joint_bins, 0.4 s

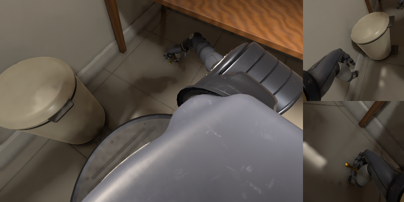R joints 9 43 12 47 78 -58 -74, 446 -585 1, 0 0 -100, 93 36 0, 8, tips 18 30 107, 18 63 108, 6 43 75, -10 40 66, -21 39 60. L joints 64 94 -48 129 100 -64 3, 400 315 414, 0 0 -100, -82 57 0, 10, tips 15 -29 124, 15 -64 125, 7 -44 74, -10 -40 66, -21 -39 60. Torso joints 31. Base. Head -45 65. Camera 93 -43 720, 30 -30 -91, -71 -71 0

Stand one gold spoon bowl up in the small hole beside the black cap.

129 127 128 126 128 129 126 22 128 128 128 128 128 128 128 128 128 128 128 128 128 128 128 128 128 128 128 128 128 128 26 128 128 128 128 128 128 128 128 128 128 128 128 128 128 128 128 128 128 128 128 128
